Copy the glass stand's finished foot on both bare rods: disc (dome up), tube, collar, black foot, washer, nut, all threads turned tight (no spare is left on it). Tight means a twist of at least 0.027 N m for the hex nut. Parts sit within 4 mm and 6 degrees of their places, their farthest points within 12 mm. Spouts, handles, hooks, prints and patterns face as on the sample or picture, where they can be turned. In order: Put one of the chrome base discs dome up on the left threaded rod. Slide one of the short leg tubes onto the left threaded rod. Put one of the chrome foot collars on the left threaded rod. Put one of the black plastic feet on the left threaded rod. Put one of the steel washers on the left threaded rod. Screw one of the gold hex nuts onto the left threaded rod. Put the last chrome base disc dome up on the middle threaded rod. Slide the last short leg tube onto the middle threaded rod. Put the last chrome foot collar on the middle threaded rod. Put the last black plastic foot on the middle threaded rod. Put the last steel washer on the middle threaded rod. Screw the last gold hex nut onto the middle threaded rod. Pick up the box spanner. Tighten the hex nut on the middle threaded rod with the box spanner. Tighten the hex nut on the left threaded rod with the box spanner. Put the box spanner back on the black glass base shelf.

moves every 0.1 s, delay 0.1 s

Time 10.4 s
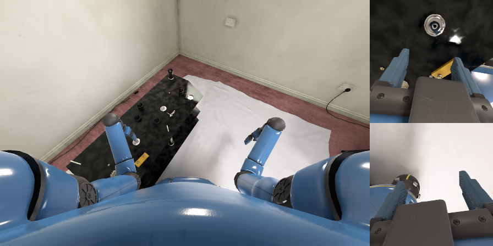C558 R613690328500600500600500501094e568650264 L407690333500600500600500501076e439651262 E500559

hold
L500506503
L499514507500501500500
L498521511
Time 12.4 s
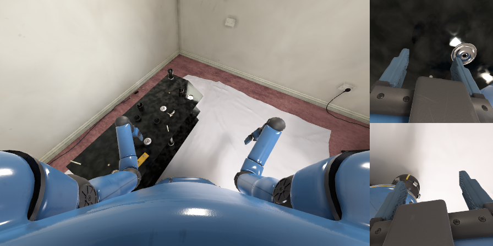C558 R613690328500600500600500501094e568650265 L414709342500600500600500498076e440650266 E500558

L533502499
L525501499
L517501499
L509501500
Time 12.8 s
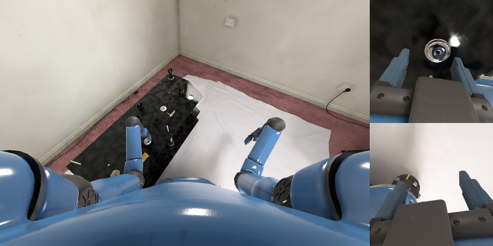C558 R613690328500600500600500501094e568650265 L426710342500600500600500498076e443651263 E500558

L503500500
hold
hold
L499506500
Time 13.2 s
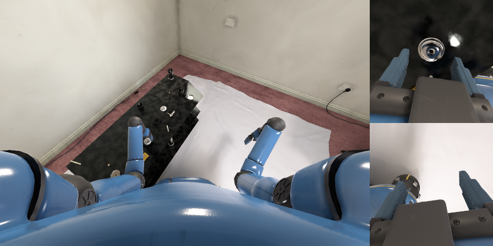C558 R613690328500600500600500501094e568650265 L429710342500600500600500498076e444651263 E500558

L500512500
L500516501500501500500
L500518501
L500514500500500500500
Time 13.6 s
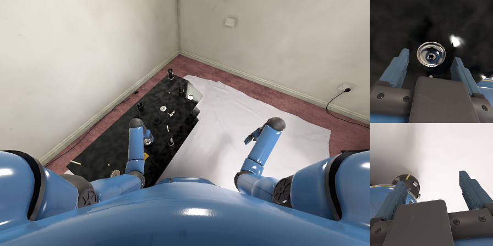C558 R613690328500600500600500501094e568650265 L429717342500600500600500497076e443651264 E500558

L500509500
L500504500
hold
hold
L500501500500500500467
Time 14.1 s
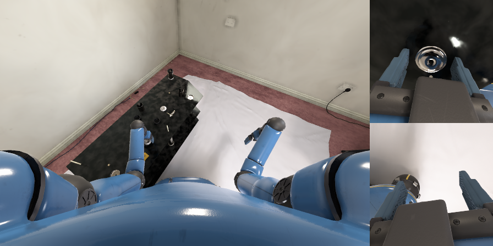C558 R613690328500600500600500501094e568650265 L429720342500600500600500497076e443651264 E500558

hold
hold
hold
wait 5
L500501499
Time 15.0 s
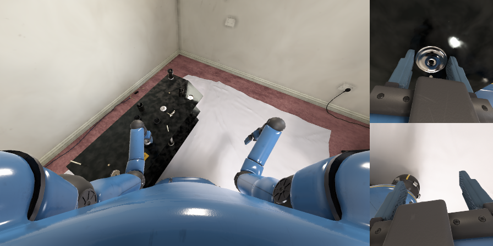C558 R613690328500600500600500501094e568650265 L429720342500600500600500497055e443651264 E500558

hold
hold
L498495499
L494486498
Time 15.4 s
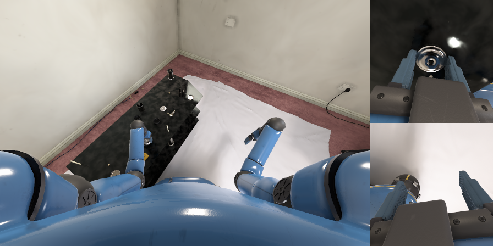C558 R613690328500600500600500501094e568650265 L429719342500600500600500497053e443651264 E500558

L481479497500499500500
L468478495500497500500
L458481494500496500500
L452485492499495500500
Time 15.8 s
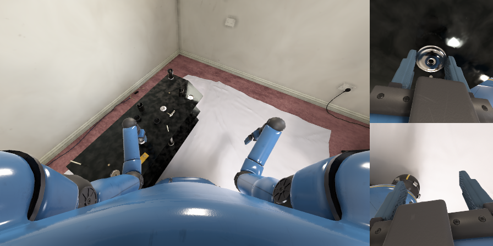C558 R613690328500600500600500501094e568650265 L418711340500600500600500500052e442651263 E500558

L449488491499495500500
L449490492500495501500
L449490492500495501500
L448489492500495501500
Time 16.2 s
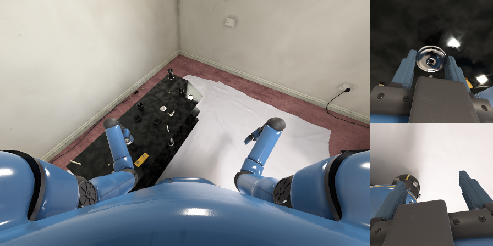C558 R613690328500600500600500501094e568650265 L396705336500600500600500508052e436650266 E500558

L448489492500495500500
L449490492500496500500
L449490492500496501500
L449489492500495501500
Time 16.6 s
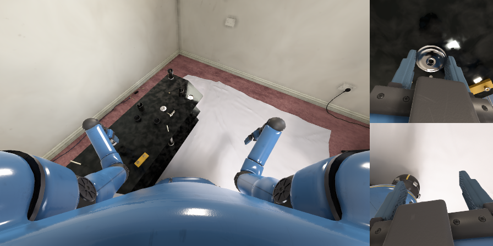C558 R613690328500600500600500501094e568650265 L372701332501600500599499515052e425646271 E500558

L449489492500495501500
L449490492500495501500
L452490492500495500500
L456490493500496500500
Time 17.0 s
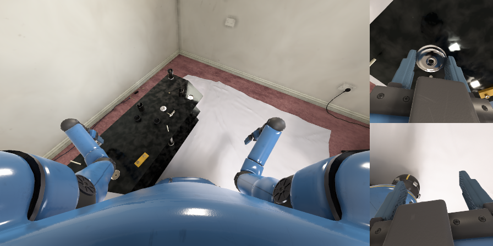C558 R613690328500600500600500501094e568650265 L347696328501600500597499523052e408638277 E500558

L466492495500497501500
L478495496500498501500
L489497498
hold
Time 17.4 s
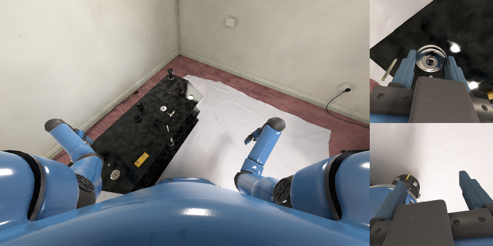C558 R613690328500600500600500501094e568650265 L337694326500600500596500526052e401633279 E500558

hold
L500500500
hold
B495504499
B487512497
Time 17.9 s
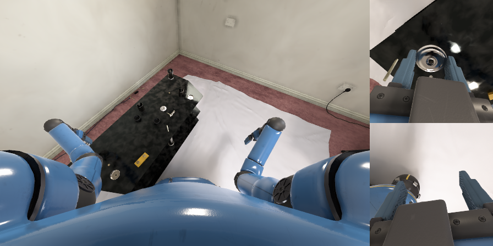C558 R613690328500600500600500501094e568650265 L336694326500600500596500526052e401632279 E500558

B479521495
L499500498500500499500 B472528494
B468532493
B467532493
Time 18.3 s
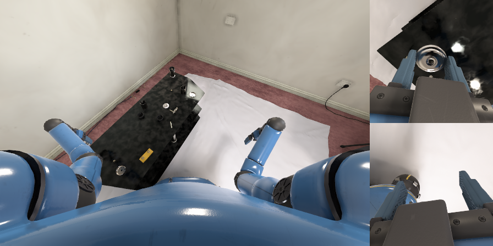C558 R613690328500600500600500501094e570650267 L336693326500600500596500526052e402632280 E500559

B470530493
B475525494
B481518495
B489510497
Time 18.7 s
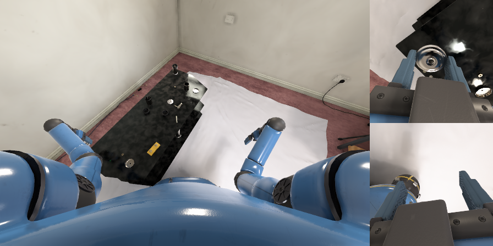C558 R613690329500600500600500501094e570650266 L337694327500600500596500526052e402632280 E500558

hold
L501499501
hold
hold
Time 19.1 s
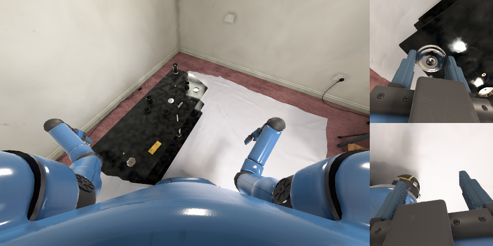C558 R613690328500600500600500501094e568650264 L336693326500600500596500526052e400632278 E500558

hold
hold
hold
hold
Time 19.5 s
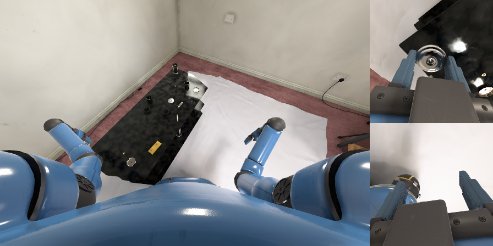C558 R613690328500600500600500501094e568650265 L336694326500600500596500526052e401632279 E500558

hold
hold
L502501493
L505502486
L506503482
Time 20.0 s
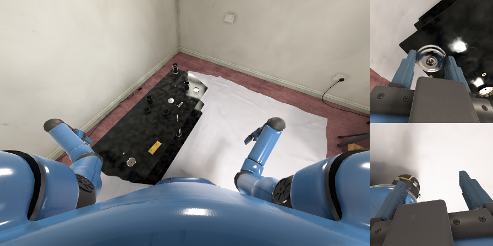C558 R613690328500600500600500501094e568650265 L337694325500600500596500526052e401633278 E500558

L507504481
L505507486
L502508493
hold
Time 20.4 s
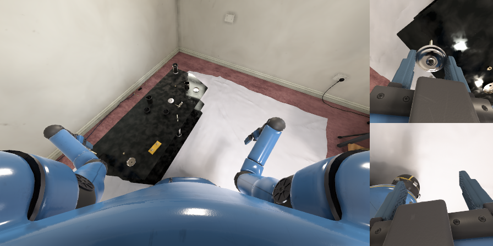C558 R613690328500600500600500501094e568650265 L339696318500600500596500526052e405638273 E500558

L500501499
hold
hold
L500501500
L500503500
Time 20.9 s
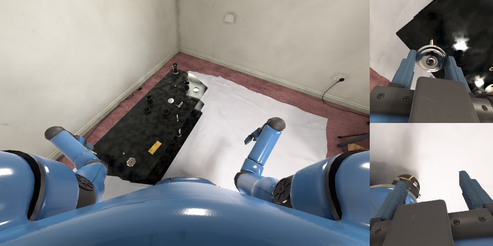C558 R613690328500600500600500501094e568650265 L339697317500600500596500526052e405638273 E500558

L500503500
L501504500
hold
hold
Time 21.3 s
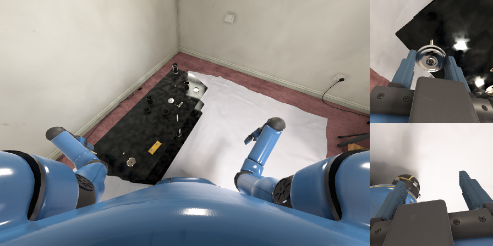C558 R613690328500600500600500501094e568650265 L339699317500600500596500526052e406638272 E500558

hold
L500508500
L500517500
L500525500
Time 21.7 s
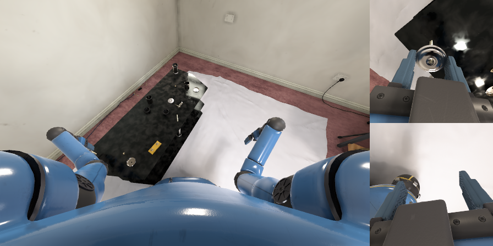C558 R613690328500600500600500501094e568650265 L339700317500600500596500526052e405638273 E500558

L499529501
L500529500
L500526500
L500519500
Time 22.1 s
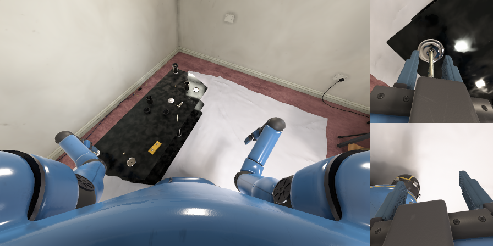C558 R613690328500600500600500501094e568650265 L340714317500600500596500526043e403636274 E500558

L500508500
hold
hold
L500493500500500500527
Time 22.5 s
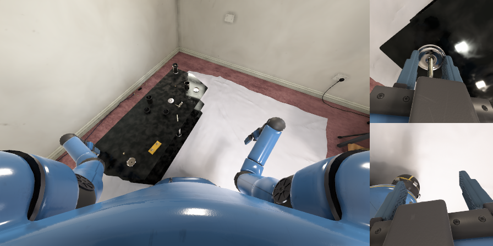C558 R613690328500600500600500501094e568650265 L340718317500600500596500526043e403636274 E500558

L500485500
L500475501
L502467502
L507462508
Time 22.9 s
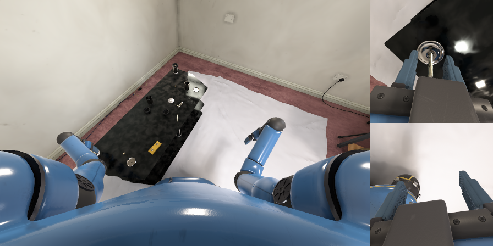C558 R613690328500600500600500501094e568650265 L340709318500600500596500526061e405638273 E500558

L512461515
L519468523
L524479530
L528490535
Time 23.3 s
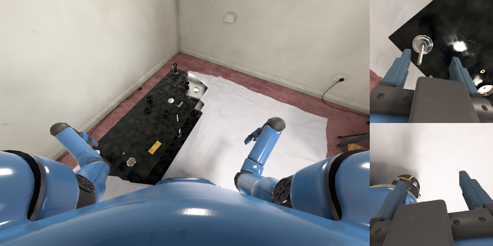C558 R613690328500600500600500501094e568650265 L346694326500600500596500526070e409638276 E500558

L529497537
L529500537500500500503
L529501537
L527502534
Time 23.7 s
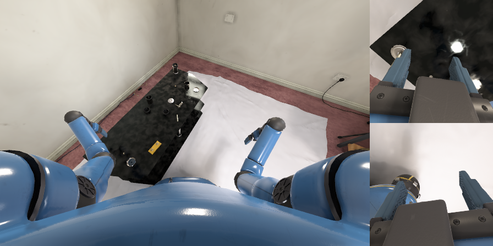C558 R613690328500600500600500501094e568650265 L357693340500600499596500526070e412637282 E500558

L524502530
L517500523501499500503
L512500516
L506500507
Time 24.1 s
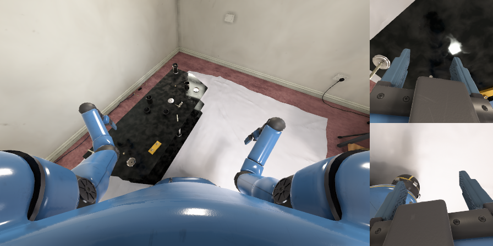C558 R613690328500600500600500501094e568650265 L368693354500600500596501527073e415634290 E500559

L502500502
L500500500
hold
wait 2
B501499500
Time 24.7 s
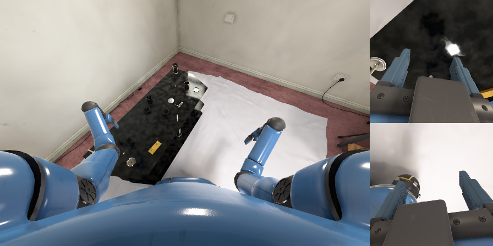C558 R613690328500600500600500501094e568650265 L369694355500600500596500527073e415634290 E500558

B504498500
B508496500
B512493500
B516490500
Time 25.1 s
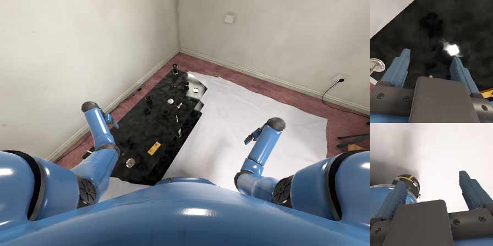C558 R613690329500600500600500501094e568650264 L369694356500600500596500527073e415634289 E500558

B520489501
B523487501
B526485500
B529483500
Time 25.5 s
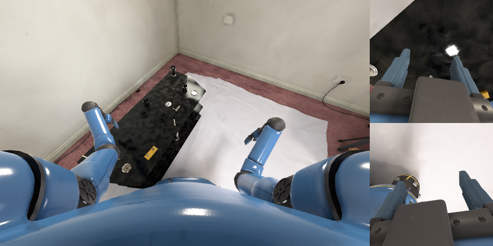C558 R613690328500600500600500501094e569650265 L369694356500600500596500527073e416634290 E500558

B532482500
B534480501
B536479501
B537479501
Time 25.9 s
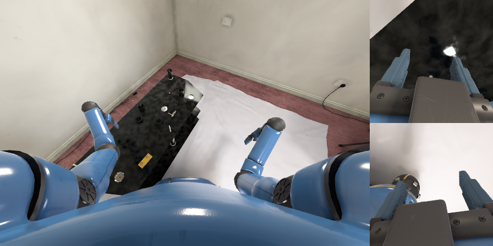C558 R613690328500600500600500501094e567650263 L369694355500600500596500527073e414634288 E500558

B538478500
B539477500
B540477500
B540477501
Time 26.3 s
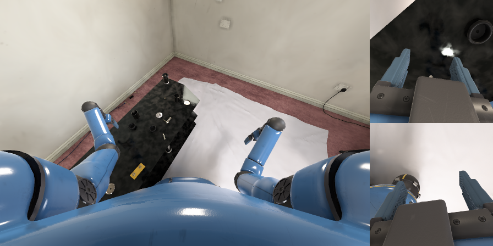C558 R613690328500600500600500501094e567650262 L369694355500600500596500527073e414634288 E500558

B539477501
B539478501
B537479500
B535480500
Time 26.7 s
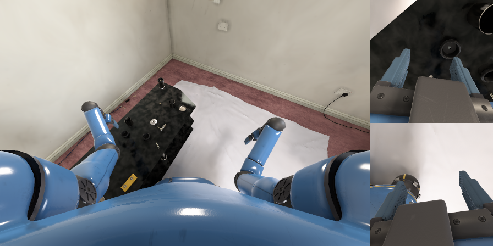C558 R613690328500600500600500501094e567650263 L369693355500600500596500527073e414634288 E500558

B533481500
B531482501
B528484501
B525486500
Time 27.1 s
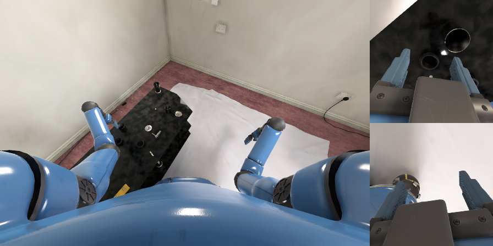C558 R613690328500600500600500501094e567650263 L369694355500600500596500527073e414634288 E500559

B522488500
B518489500
B514492500
B510494500
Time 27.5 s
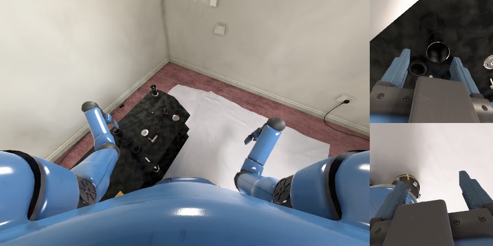C558 R613690328500600500600500501094e568650264 L369694355500600500596500527073e415634289 E500559

B506496501
hold
hold
hold
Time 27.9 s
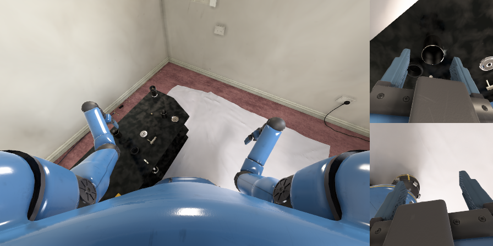C558 R613690328500600500600500501094e568650265 L369694355500600500596500527073e415634290 E500559

hold
hold
L502507499
L504514497500501500500
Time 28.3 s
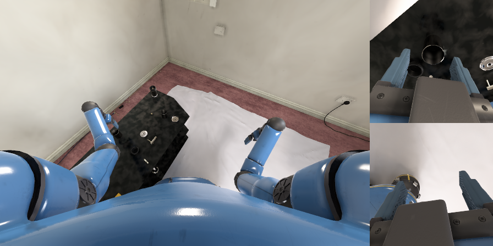C558 R613690328500600500600500501094e568650265 L369694355500600500596500527073e415634290 E500559

L505516497
L504513497500501500500
L502508498
hold
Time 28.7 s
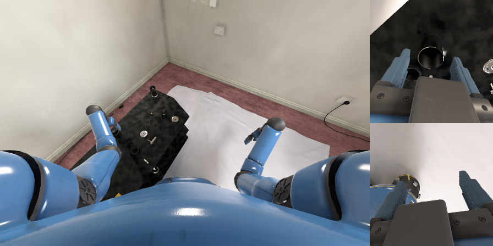C558 R613690328500600500600500501094e568650265 L371700354500600500597500526073e416636289 E500558

hold
hold
hold
L501509498
L501519496
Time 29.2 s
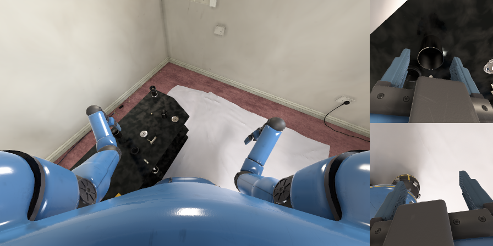C558 R613690328500600500600500501094e568650265 L371701354500600500597500526073e417636288 E500558

L501528496
L500532499
L500527500
L500518500
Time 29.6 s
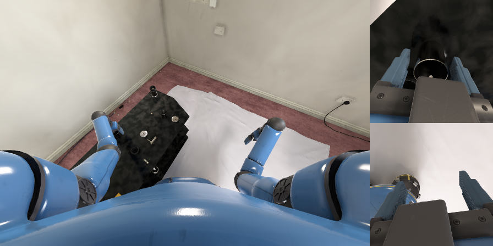C558 R613690328500600500600500501094e568650265 L371714353500600500597500526073e416635289 E500558

L500508500500500500500
hold
hold
L501500500500500500469
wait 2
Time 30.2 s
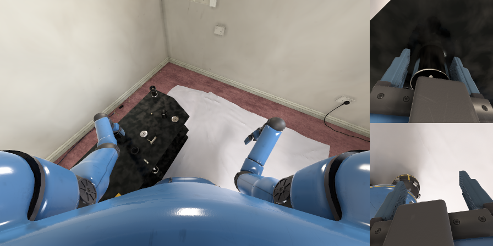C558 R613690328500600500600500501094e568650265 L372717353500600500597500526073e415634291 E500558

hold
hold
hold
hold
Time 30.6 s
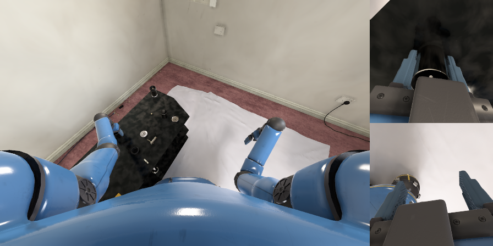C558 R613690328500600500600500501094e568650265 L372717353500600500597500526050e415634291 E500558

hold
L499492499
L496484499
L489477498
L481471496
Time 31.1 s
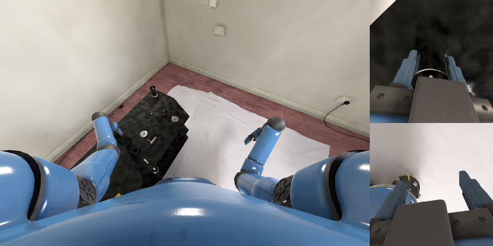C558 R613690328500600500600500501094e568650265 L370713353500600500597500526050e415634289 E500558

L473468494
L467468493
L466471493500499500500
L469475494
